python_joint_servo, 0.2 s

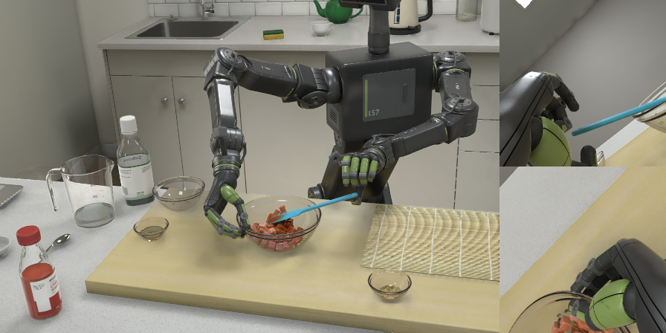R joints -37 122 9 76 -74 18 -66, 617 -556 97, 77 42 -49, 24 -89 -40, 3, tips 15 36 124, 21 55 125, 3 53 126, -12 51 122, -28 50 110. L joints 83 -19 -90 52 -23 -36 98, 620 -316 136, 74 -46 -49, -35 36 -86, 28, tips 16 -17 107, 16 -77 108, 7 -44 74, -10 -40 66, -21 -40 59. Torso joints 420. Camera 1818 -751 779, -90 17 -41, 21 97 -7
right.servo_j([-0.641, 2.131, 0.164, 1.327, -1.286, 0.321, -1.160])
right.gripper.move(0.003)
right.move_thumb(0.015, 0.036, 0.124)
right.move_index(0.021, 0.055, 0.125)
right.move_middle(0.003, 0.053, 0.126)
right.move_ring(-0.012, 0.051, 0.122)
right.move_little(-0.028, 0.050, 0.110)
left.servo_j([1.449, -0.331, -1.573, 0.907, -0.398, -0.636, 1.715])
left.gripper.move(0.028)
left.move_thumb(0.016, -0.017, 0.107)
left.move_index(0.016, -0.077, 0.108)
left.move_middle(0.007, -0.044, 0.074)
left.move_ring(-0.010, -0.040, 0.066)
left.move_little(-0.021, -0.040, 0.059)
torso.move(0.420)

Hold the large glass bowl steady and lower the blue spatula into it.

right.servo_j([-0.642, 2.131, 0.163, 1.327, -1.287, 0.319, -1.159])
right.gripper.move(0.019)
right.move_thumb(0.015, 0.026, 0.124)
right.move_index(0.021, 0.065, 0.125)
right.move_middle(0.003, 0.065, 0.126)
right.move_ring(-0.012, 0.063, 0.122)
right.move_little(-0.028, 0.061, 0.110)
left.servo_j([1.476, -0.284, -1.583, 1.021, -0.336, -0.696, 1.677])
left.gripper.move(0.029)
left.move_thumb(0.016, -0.016, 0.106)
left.move_index(0.015, -0.077, 0.108)
torso.move(0.421)
